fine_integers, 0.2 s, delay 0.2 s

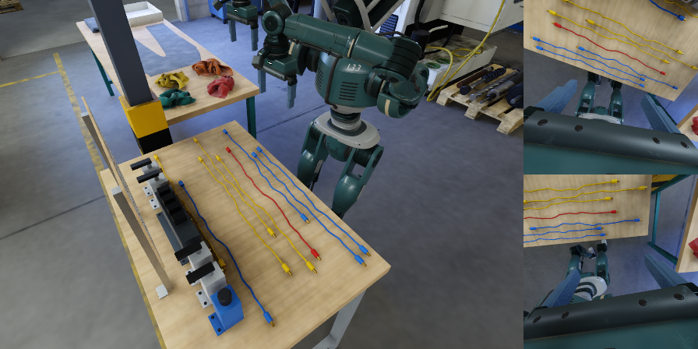R 302 -286 473, 0 0 -100, 0 -100 0, 110. L 416 4 425, 0 0 -100, 0 -100 0, 110. Base. Camera 955 575 870, -46 -55 -70, -75 66 -2
30248,-28640,47346,-31402,23,-39,11000,41600,380,42526,-31410,-1,-20,11000,0,0,0

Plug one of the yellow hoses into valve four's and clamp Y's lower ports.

30314,-28622,47347,-31410,24,-11,11000,41657,393,42510,-31417,0,-1,11000,7593,3249,-1180
